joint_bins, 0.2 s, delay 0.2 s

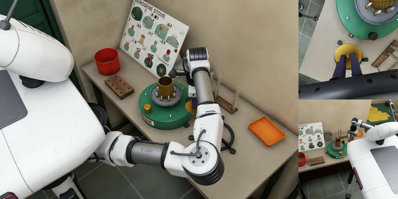R joints 64 103 -76 119 -72 96 -81, 645 -17 968, 0 0 -100, 67 74 0, 13. Torso joints 579. Base. Camera 152 -546 1773, 34 59 -73, 82 -56 -8

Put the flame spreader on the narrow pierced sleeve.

106 137 131 122 137 128 146 20 128 128 128 128
